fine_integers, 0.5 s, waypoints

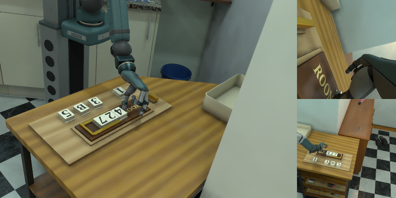R 554 -406 54, 15 -57 -81, 95 -16 28, 42, tips 15 8 124, 15 86 126, 7 43 74. Camera 913 -1145 660, -32 77 -56, 88 46 14
55420,-40564,5412,20099,15610,-3290,4164,1494,788,12440,1542,8574,12579,651,4330,7358

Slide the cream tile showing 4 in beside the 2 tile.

54347,-44443,5852,19562,13923,-2956,4137,1519,768,12437,1566,8598,12567,653,4385,7329
